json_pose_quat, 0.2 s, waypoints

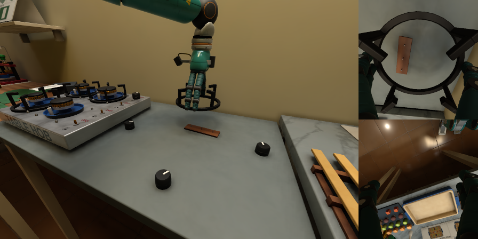R 238 -435 274, 0 0 -100, 0 100 0, 126, tips 0 -75 146, 12 74 147, -12 74 147. L 539 344 95, -2 0 -100, 91 41 -2, 126, tips 0 80 142, 12 -78 144, -12 -78 144. Base. Head 45 26. Camera 173 65 241, 63 64 -44, 71 -71 0
{"right": {"position": [0.238, -0.435, 0.274], "rotation": [0.002, -0.001, 1.000, 0.002], "gripper": 0.126, "thumb": [0.000, -0.075, 0.146], "index": [0.012, 0.074, 0.147], "middle": [-0.012, 0.074, 0.147]}, "left": {"position": [0.539, 0.344, 0.095], "rotation": [0.008, -0.542, -0.840, 0.005], "gripper": 0.126, "thumb": [0.000, 0.080, 0.142], "index": [0.012, -0.078, 0.144], "middle": [-0.012, -0.078, 0.144]}, "base": [0.000, 0.000, 0.000], "head": [0.787, 0.453]}

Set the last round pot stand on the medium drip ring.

{"right": {"position": [0.237, -0.435, 0.274]}, "left": {"position": [0.509, 0.389, 0.110], "rotation": [0.010, -0.564, -0.826, 0.006], "thumb": [0.000, 0.062, 0.149], "index": [0.012, -0.064, 0.150], "middle": [-0.012, -0.064, 0.149]}, "head": [0.784, 0.453]}
